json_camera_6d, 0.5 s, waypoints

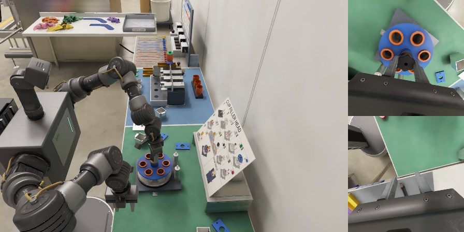R -189 353 900, -3 77 63, 100 1 4, 48. L -100 208 1184, -3 77 64, -41 -59 70, 40. Base. Camera 1869, 3 -77 -64
{"right": {"position": [-0.189, 0.353, 0.900], "rotation": [-0.028, -0.635, 0.772, 0.999, 0.007, 0.042], "gripper": 0.048}, "left": {"position": [-0.100, 0.208, 1.184], "rotation": [-0.913, 0.236, -0.332, -0.406, -0.592, 0.696], "gripper": 0.040}, "base": [0.000, 0.000, 0.000]}

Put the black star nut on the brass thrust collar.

{"right": {"position": [-0.189, 0.353, 0.900], "rotation": [-0.028, -0.635, 0.772, 0.999, 0.007, 0.042], "gripper": 0.048}, "left": {"position": [-0.100, 0.208, 1.184], "rotation": [-0.911, 0.239, -0.335, -0.410, -0.591, 0.695], "gripper": 0.055}, "base": [0.000, 0.000, -0.001]}
